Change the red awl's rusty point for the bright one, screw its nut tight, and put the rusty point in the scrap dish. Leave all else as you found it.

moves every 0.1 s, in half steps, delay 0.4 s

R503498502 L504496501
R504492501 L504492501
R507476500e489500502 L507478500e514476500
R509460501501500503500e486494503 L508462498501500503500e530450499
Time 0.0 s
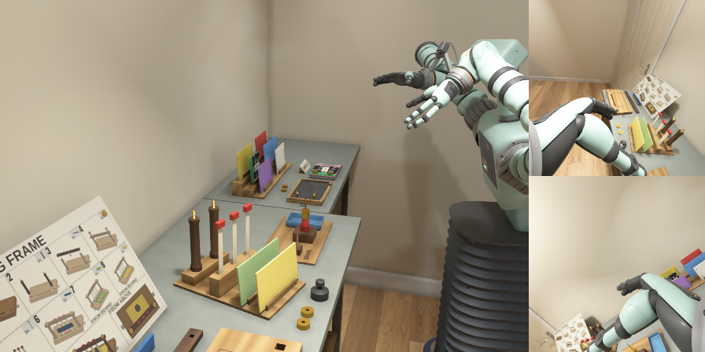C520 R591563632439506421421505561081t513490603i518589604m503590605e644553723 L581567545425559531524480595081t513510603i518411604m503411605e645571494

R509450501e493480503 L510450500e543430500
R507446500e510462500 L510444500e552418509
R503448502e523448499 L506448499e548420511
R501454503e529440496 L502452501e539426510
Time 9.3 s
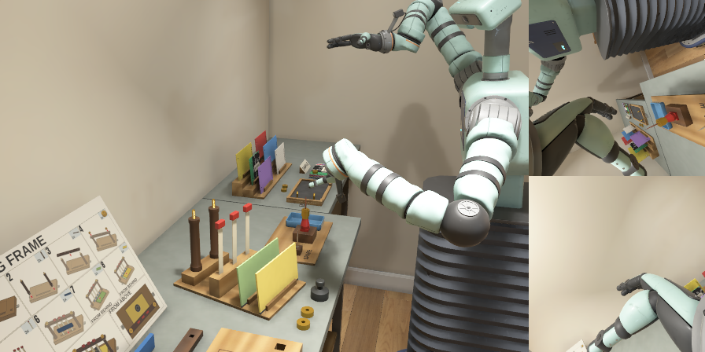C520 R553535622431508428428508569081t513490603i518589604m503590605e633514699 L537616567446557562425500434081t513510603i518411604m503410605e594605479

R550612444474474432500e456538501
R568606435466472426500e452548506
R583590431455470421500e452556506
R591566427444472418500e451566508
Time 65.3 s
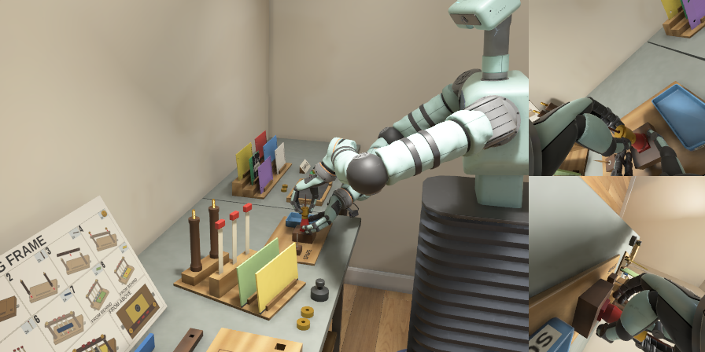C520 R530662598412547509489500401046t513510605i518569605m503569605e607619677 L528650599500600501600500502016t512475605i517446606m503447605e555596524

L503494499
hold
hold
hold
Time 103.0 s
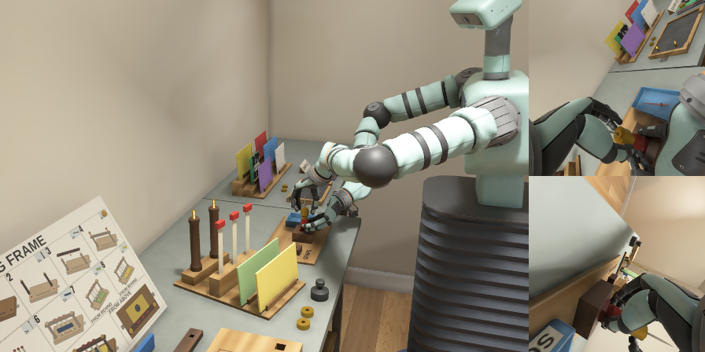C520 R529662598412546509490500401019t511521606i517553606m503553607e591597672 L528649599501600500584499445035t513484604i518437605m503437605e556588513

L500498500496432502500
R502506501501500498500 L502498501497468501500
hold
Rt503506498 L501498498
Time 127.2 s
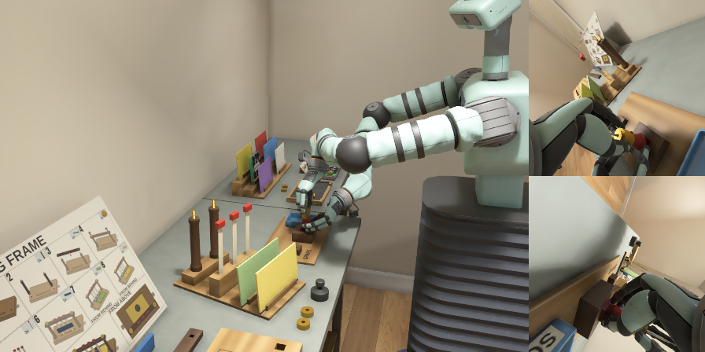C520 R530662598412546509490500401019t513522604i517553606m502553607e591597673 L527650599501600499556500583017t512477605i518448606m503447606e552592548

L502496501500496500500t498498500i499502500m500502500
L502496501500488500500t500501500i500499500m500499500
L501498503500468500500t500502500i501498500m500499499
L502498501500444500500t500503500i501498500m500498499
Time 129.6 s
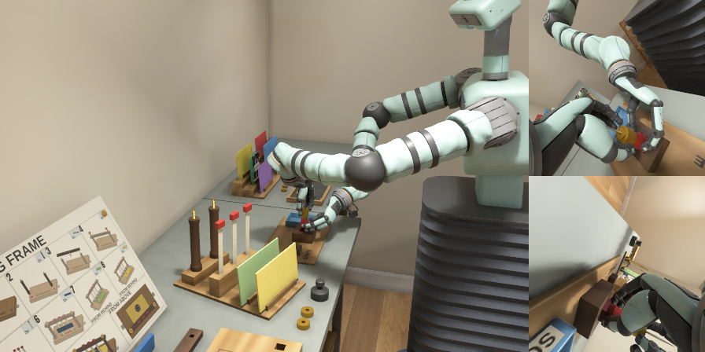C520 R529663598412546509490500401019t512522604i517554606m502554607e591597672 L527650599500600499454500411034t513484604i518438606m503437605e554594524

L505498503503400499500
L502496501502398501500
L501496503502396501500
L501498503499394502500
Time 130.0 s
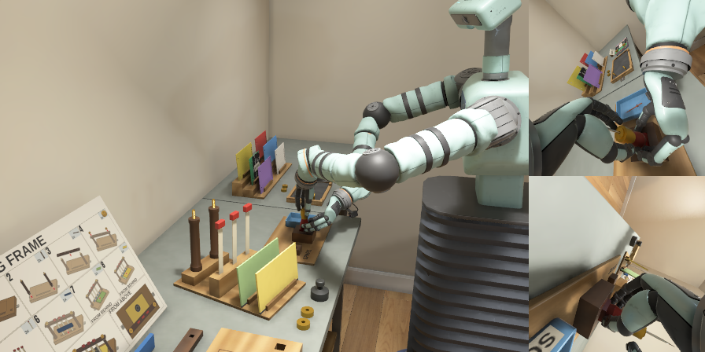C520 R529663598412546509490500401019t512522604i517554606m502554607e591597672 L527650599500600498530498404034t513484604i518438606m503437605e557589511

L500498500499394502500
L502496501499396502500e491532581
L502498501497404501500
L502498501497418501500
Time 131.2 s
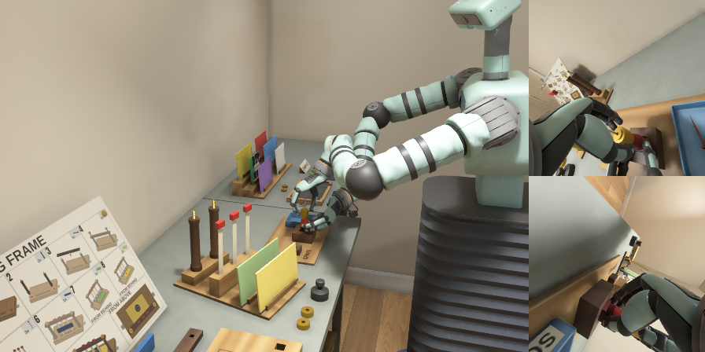C520 R529663598412546509490500401019t512522604i517554606m502554607e591597672 L527650599499600500591500541034t513484604i518438606m503437605e556604534

Li499504499m500507499
Lt501496500i499505499m500509498
Lt501494499i499507498m501510497
Lt501491499i499507498m501511496
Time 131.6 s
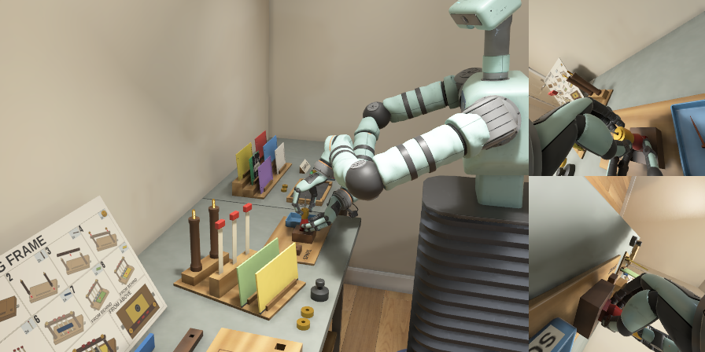C520 R529663598412546509490500401019t512522604i517554606m502554607e591597672 L527650599500600500591500541018t512477604i518446606m503446606e556604535

Lt501488498i500507498m501510495
Lt501486497
Lt501483496m500510494
hold
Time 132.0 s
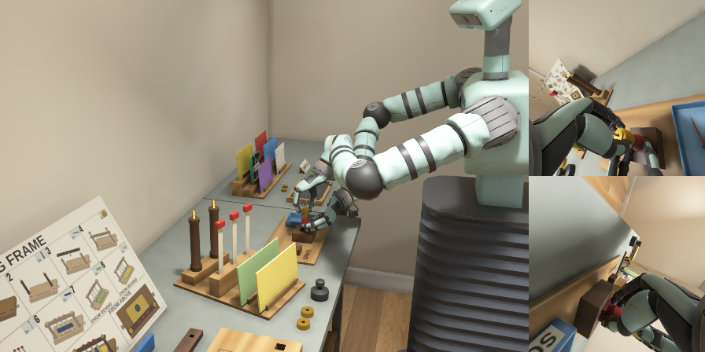C520 R529663598412546509490500401019t512522604i517554606m502553607e591597672 L527650599500600500591500541016t513478605i517449605m503449606e556604534

hold
L503498499500528500500
L503498499500558500500
L503498499500578500500e503482439
L502498501500592500500
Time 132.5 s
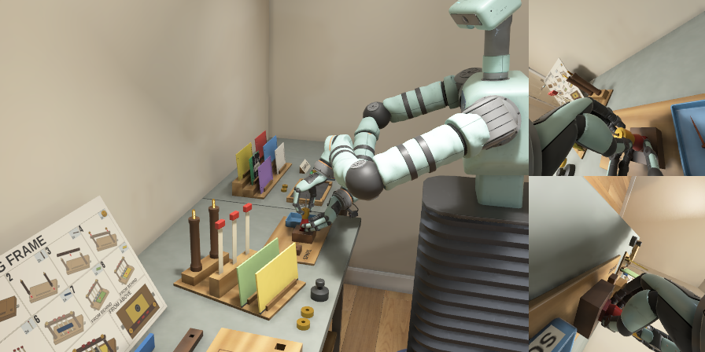C520 R529663598412546509490500401019t512522604i517554606m502553607e591597673 L527650599500600500591500541015t513476605i518449606m503448605e556604534

L502498501500598500500
L503498499500600500500
L503498499502600501500
L503500499501600498500
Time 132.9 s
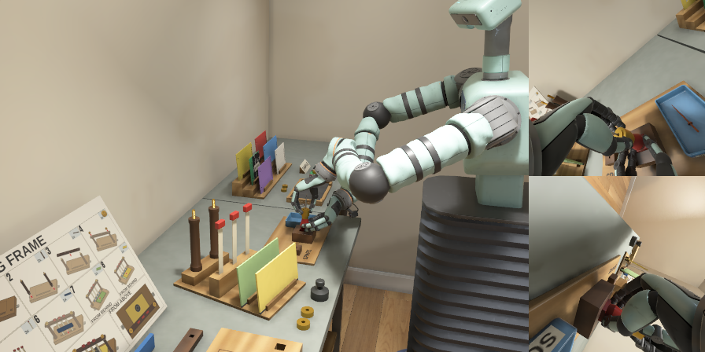C520 R529663598412546509490500401019t512522604i517554606m502553607e591597672 L528650599500600500600500496015t514476605i518449606m503449605e557602526

L503500499501600498500
L501498498501600498500
L498498499503598499500
L497498501503598499500
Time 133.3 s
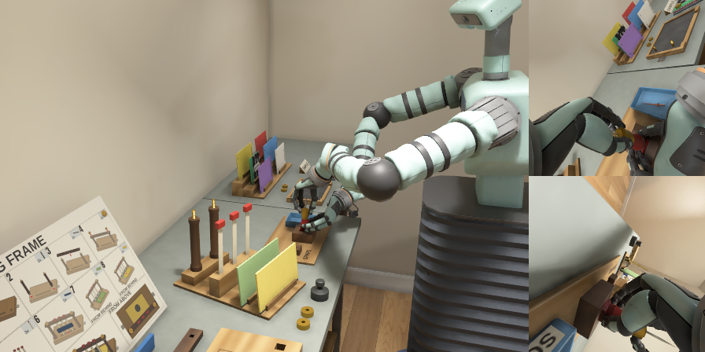C520 R529663598412546509490500401019t512522604i517554606m502553607e591597672 L528650599500600499570499428015t514476605i518449606m503449605e559595512

L500498500503600499500
L502498501503600499500t497498498i500500499m501500501
L502498501500600500500t495497497m502500501
L502498501500600500500t494495495i499500499m503500501
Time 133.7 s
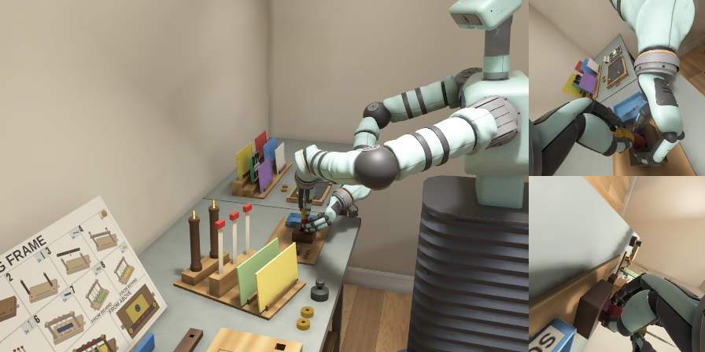C520 R529663598412546509490500401019t512522604i517554606m502554607e591597672 L528650599500600499502499400014t515476606i518449606m503449605e557588511

L502496501500600500500t494492495i499502499
L502496501499600502500t495489496i499502500m501503499
L499496502499600502500t497487498i499503501m499505498
L501496503498600503500
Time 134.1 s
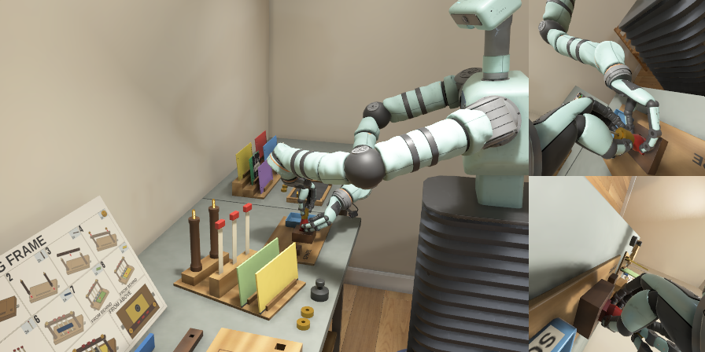C520 R529663598412546509490500401019t512522604i517554606m502553607e591597672 L528650599500600501433501426017t513478604i518448605m504447606e554593524

L501496503498600503500
L501498503496600502500
L501498503496600502500t504489498i502501499m498503498
L502498504499598502500t506490498i503499499m498505497e505484532
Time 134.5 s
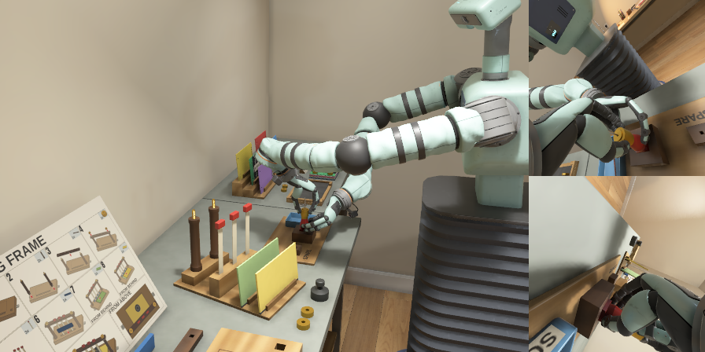C520 R529663598412546509489500401019t513522604i517554606m502553607e591597673 L528650598501600502400501492017t510477603i517448606m505447606e552592545

L502498501499592502500t506490498i504498499m498508495e497476515
L500498500499582502500i502502498m500510494e496480502
L500496500499566502500t498492498i500504498m502510495
L501496498499550502500t493493498m503510496e498490496
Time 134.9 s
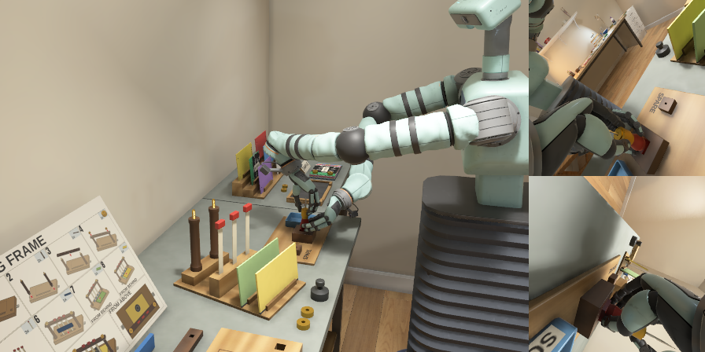C520 R529663598412546509490500401019t513522604i517554606m502553607e591597673 L528650599501600501422500563016t513475604i518446606m503446606e554590560

L501496498499528502500
L501496498499510502500t494492498m501499501
Lt494490497m501500501
L500498500t493490497m500501502
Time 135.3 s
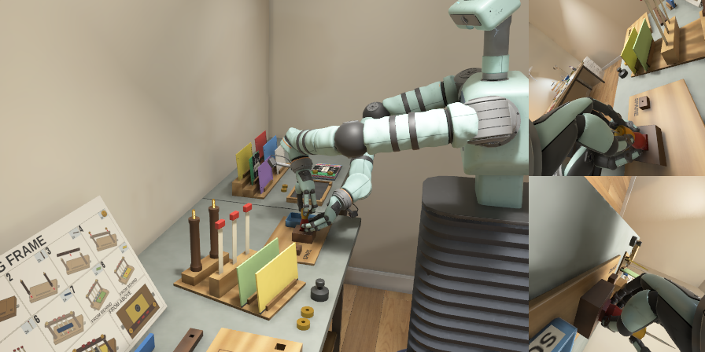C520 R529663598412546509490500401019t513522604i517554606m502553607e591597672 L528650599501600500468500595014t519474604i521446605m502449604e553586561

Lm500504500
Lt497492498
L504498498500494500500t501498500i500501500m500502499
L505498496500484500500t502501500i500499500m500500499
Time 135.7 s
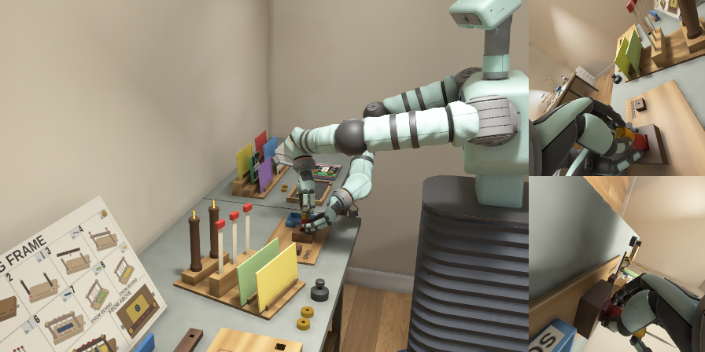C520 R529663598412546509490500401019t512522604i517554606m502553607e591597672 L527650599500600500476500597016t514475604i520447605m504446606e553585560

L505500496500464500500t502501500i500498500m500499499
L504500498500446500500t501501500i500497500m500498499
L501498498500438500500t500501500i500497500m500497500
L501496498500436500500t500505499i500494500m500493499
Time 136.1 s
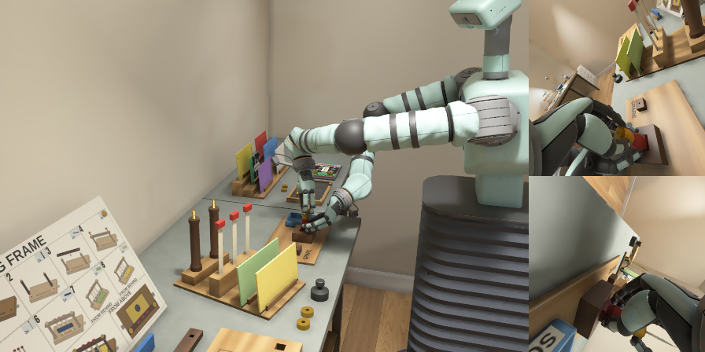C520 R530663598412546509490500401019t512522604i517554606m502553607e591597672 L528650599500600500473501596017t512476605i520447605m503445607e553585560

L501496498500438500500t500507499i499494500m500493499
L501498498500438500500t500507499i498496500
L502498501500432500500t499503500m500498500
L500496500500428500500e496520466
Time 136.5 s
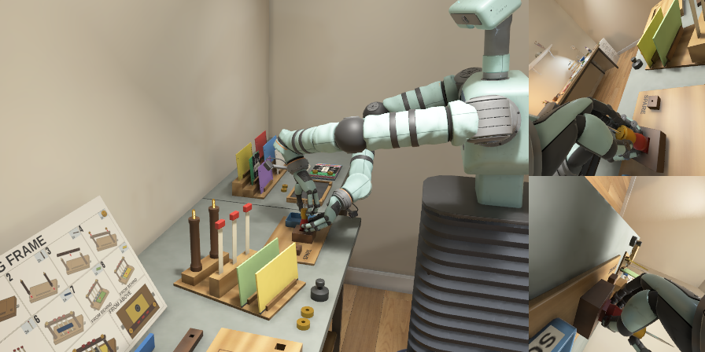C520 R529663598412546509490500401019t512522604i517554606m502554607e591597672 L528650598501600500437501577023t513479605i520443605m503443606e553584562

L501498498500442500500t500499501i499499501
L502498497500462500500
L501496498502482501500t500499500e500510486
hold
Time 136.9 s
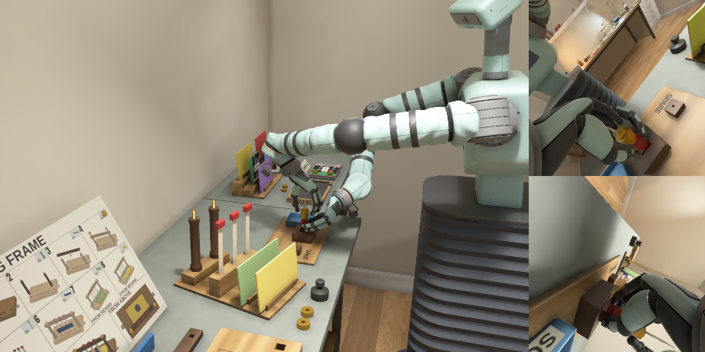C520 R529663598412546509490500401019t512522604i517554606m502554607e591597672 L528650599500600500407500536035t513485604i519438605m503437605e552584560

hold
hold
L501498498500514500500
L501498498500526500500
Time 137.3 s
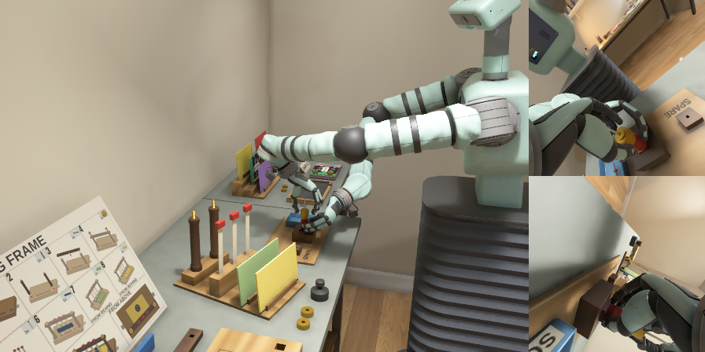C520 R529663598412546509490500401019t512522604i517554606m502554607e591597672 L528650598500600500401500512035t513484605i518437606m503437606e551587553

L500498500500530500500
L499496497498528499500
L501498498497518501500
hold
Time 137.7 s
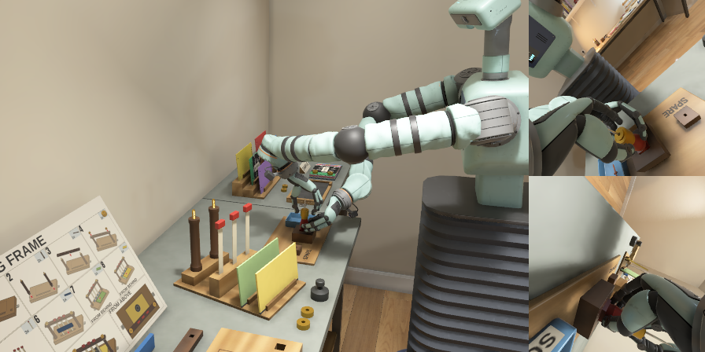C520 R529663598412546509490500401019t512522604i517554606m502554607e591597672 L528650598500600500402500519034t513484604i518437606m503437606e552588554

hold
L501496498
Lt500494500i500506500m500505500
Lt500487500i500509501m500510501
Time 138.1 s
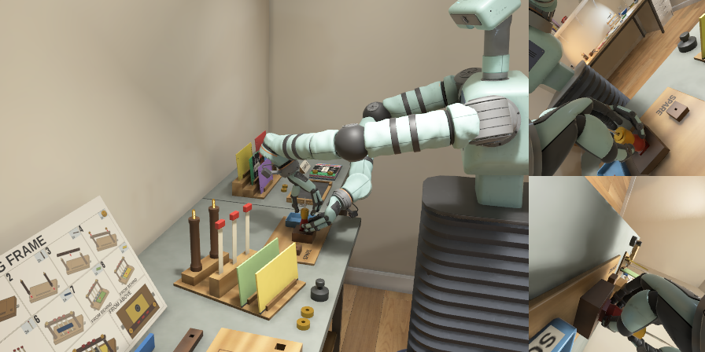C520 R529663598412546509490500401019t512522604i517554606m502554607e591597672 L527650598500600499406501535034t513484604i518437606m503437606e553588558

Li500509500m500511500
Li500510499m500511499
Lt500490499m500509498
Lt500486498i499511498m500513497
Lt500481495i499512497m501513496
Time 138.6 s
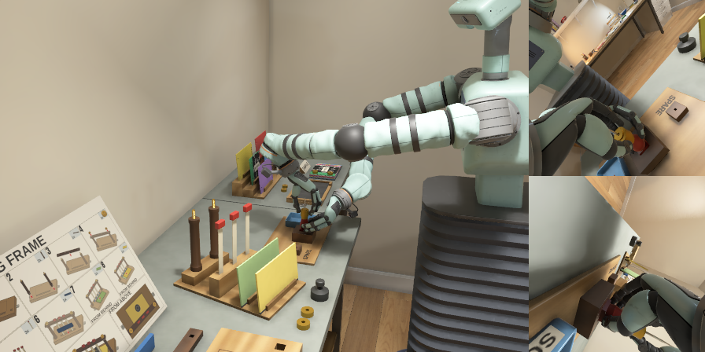C520 R529663598412546509490500401019t512522604i517554606m502554607e591597672 L527650598500600499406500535021t513477605i518443606m503443606e553588558

Lt501478494i499513497m501513496
Lt500478493i499513496
hold
hold
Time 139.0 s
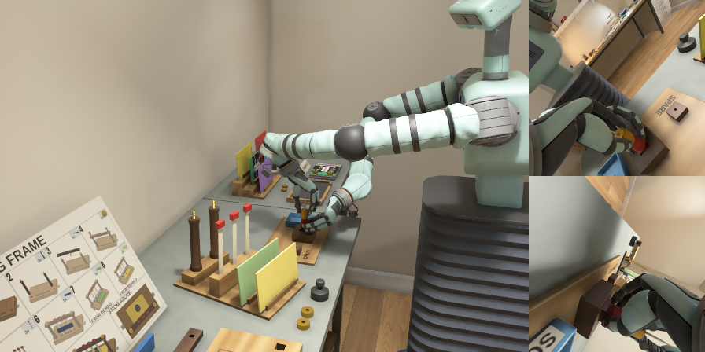C520 R529663598412546509490500401019t512522604i517554606m502554607e591597672 L527650598500600499406500535016t512477606i518449606m502448607e552587558

L500500500500514500500
L500500500500526500500
L502500501500530500500
L500500500500530500500
L501500498500530500500
L501500498500528500500
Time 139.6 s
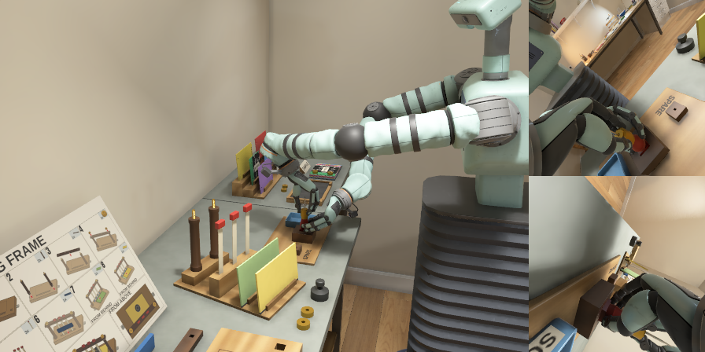C520 R529663598412546509490500401019t512522604i517554606m502554607e591597672 L527650598500600499408500539015t512476606i518449607m502448608e553587558

L500500500500518500500
hold
hold
L501500498500516500500
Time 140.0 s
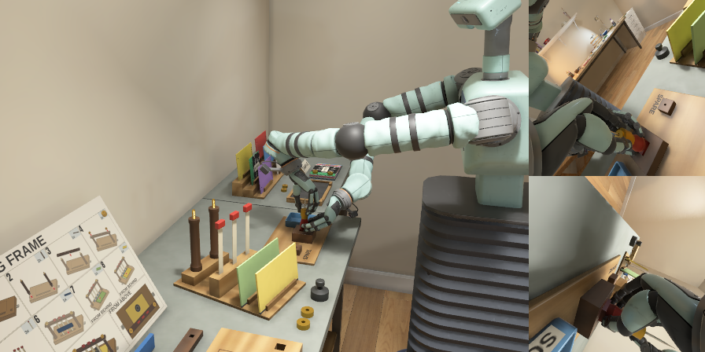C520 R529663598412546509490500401019t512522604i517554606m502554607e591597672 L527650598500600499419501558015t512476606i518450607m502448608e553587560

L501500498500530500500
L500500500500534500500
L502500501500534500500e501498503
L502500501502534501500
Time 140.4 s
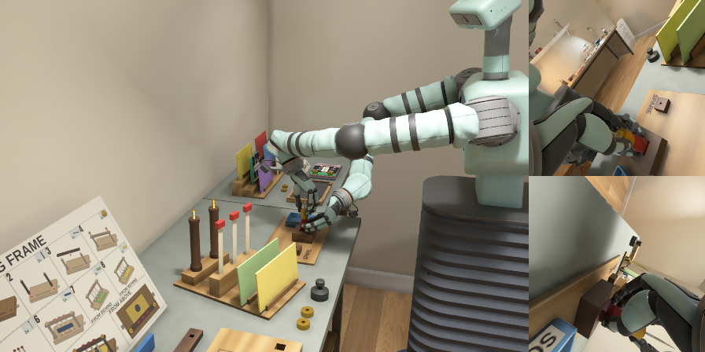C520 R529663598412546509490500401019t512522604i517554606m502554607e591597672 L527650598500600499424501565015t512476606i518450607m502448608e553588561

L500500500500534500500e499490502
L500500500500536500500
L500500500500532500500
L501500498500520500500
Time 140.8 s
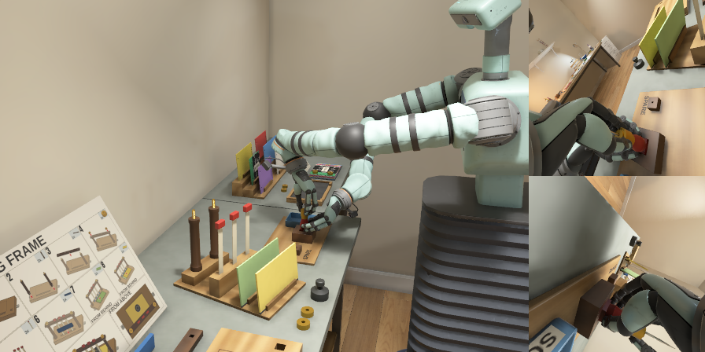C520 R529663598412546509490500401019t512522604i517554606m502553607e591597672 L527650598500600499441501581015t512476606i518450607m502449608e553587561

hold
hold
L500500500500514500500e501492503
L500500500500528500500
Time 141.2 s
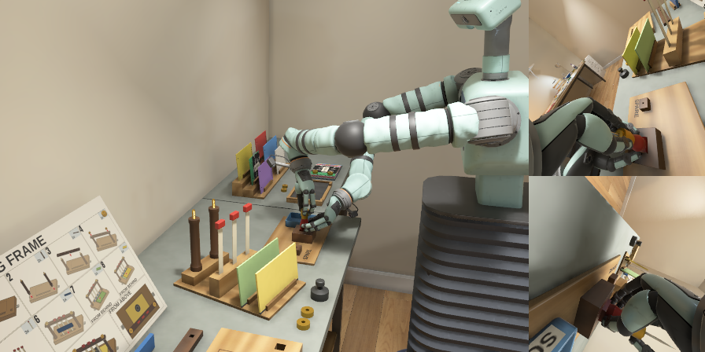C520 R529663598412546509490500401019t512522604i517554606m502553607e591597672 L527650598500600500464500593014t514476606i518450607m502449608e553586560

L500500500500534500500e499498494
L500500500500534500500
L500500500500534500500
L500500500500536500500
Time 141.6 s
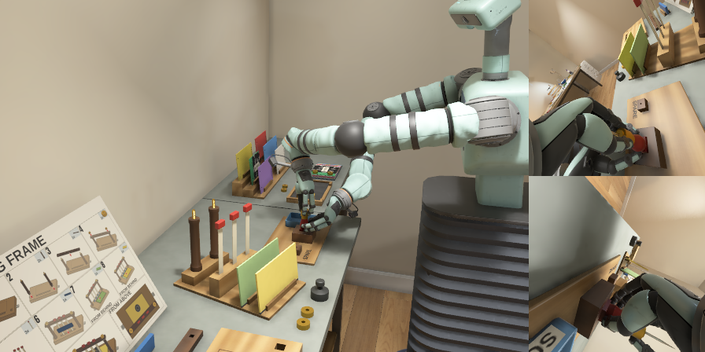C520 R529663598412546509490500401019t512522604i517554606m502554607e591597672 L527650598500600500471500596014t514476606i518450607m502449608e553585560

L500500500500536500500
L500500500500532500500
L500500500500520500500
hold
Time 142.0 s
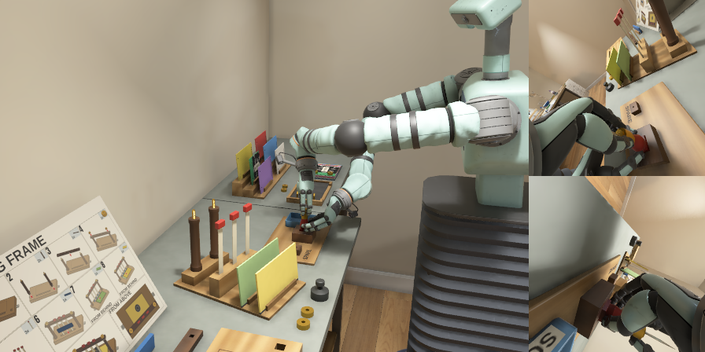C520 R529663598412546509490500401019t512522604i517554606m502553607e591597672 L527650598500600500496500600013t516476606i518450607m502450608e552585558

hold
L502500501500514500500
L502500501500526500500
L500500500500518500500
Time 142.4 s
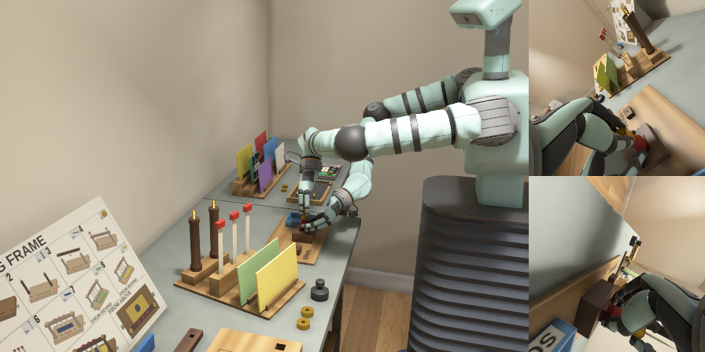C520 R529663598412546509489500401019t513522604i517554606m502553607e591597672 L527650598500600500518500598013t518476606i518450607m502451607e552587555

hold
hold
L504500501500496500500t497498499i500506498m501505498
L507502500500486500500t500501500i500501500m500501500
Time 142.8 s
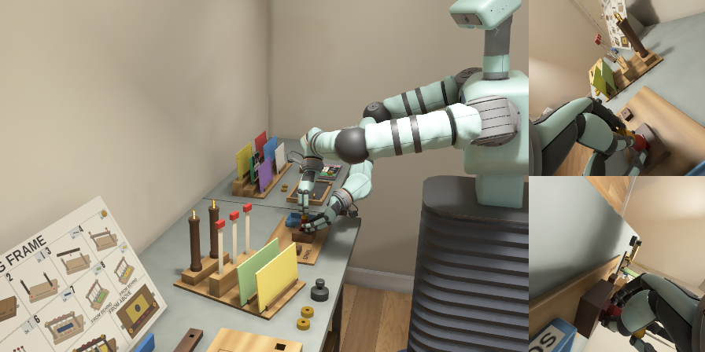C520 R529663598412546509489500401019t513522604i517554606m502553607e591597672 L527650599500600500527500596013t518475606i518449607m502451607e552588553

L506502499500466500500i500499500m500499500
L504500501500444500500t499500500i500498500m500498500
L503500502500430500500t499501500i500498500m500497500
L502498501500426500500t499502499i499498499m500497499
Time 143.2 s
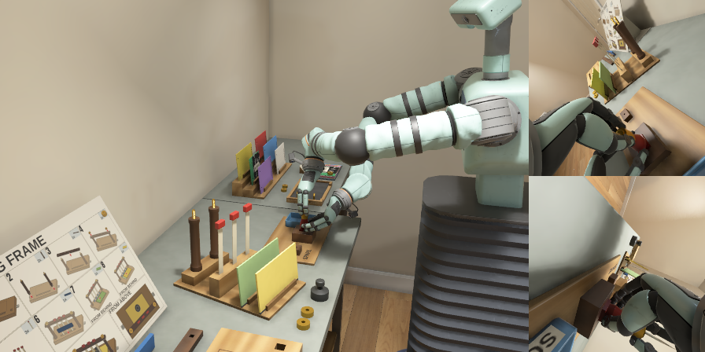C520 R529663598412546509489500401019t513522604i517554606m502553607e591597672 L527650598500600499528501596013t519476606i518449607m502451607e552588553

L501496498500424500500t497506499i499493499m500491499
L501496498502424501500t496509499i499488497m501488498
L501496498502424501500t496506499i500491498m501491498
L501498498500424500500t497501499i501496499m501496499
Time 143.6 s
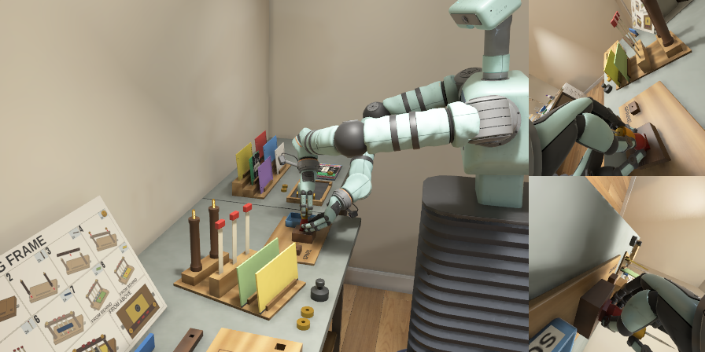C520 R529663598412546509490500401019t512522604i517554606m502554607e591597672 L528651599500600499490501600018t519478606i518446607m502448608e552585559

L500498500500424500500i501501501
L502498501500426500500e498516482
L503496499501442498500
L502496497501462498500e499516480
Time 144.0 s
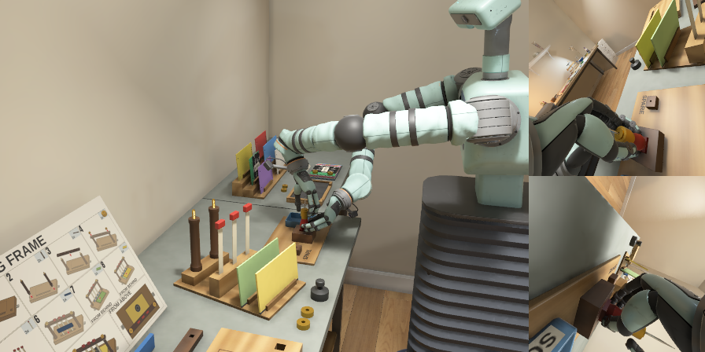C520 R529663598412546509490500401019t512522604i517554606m502554607e591597672 L528651598500600500437500577036t515486605i517436605m503438605e553583562

L502498497500482500500t499500500
L501498498
hold
hold
